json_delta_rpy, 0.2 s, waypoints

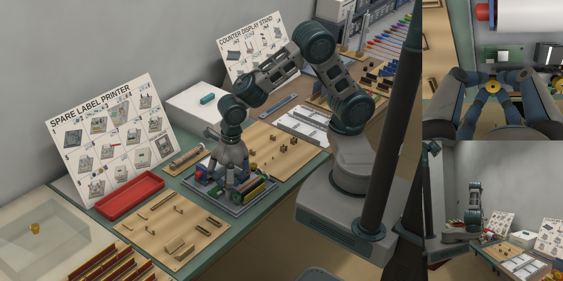R 385 187 76, 0 0 -100, -76 -65 0, 25, tips 0 -22 158, 23 0 158, 0 21 158, -21 0 158. Base. Camera -374 1217 1130, 51 -64 -58, -77 -64 2

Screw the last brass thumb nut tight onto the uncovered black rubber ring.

{"arm": {"position": {"x": -0.1, "y": 0.0, "z": -0.1}, "rotation": {"roll": 0.0, "pitch": 0.0, "yaw": -11.5}, "grip": 0.04, "thumb": {"thumb_x": 0.0, "thumb_y": 12.0, "thumb_z": -6.0}, "index": {"index_x": -18.0, "index_y": 0.0, "index_z": -10.0}, "middle": {"middle_x": 0.0, "middle_y": -17.0, "middle_z": -9.0}, "ring": {"ring_x": 18.0, "ring_y": 0.0, "ring_z": -10.0}}, "base": {"forward": 0.4, "left": 0.0, "turn_left": 0.0}}
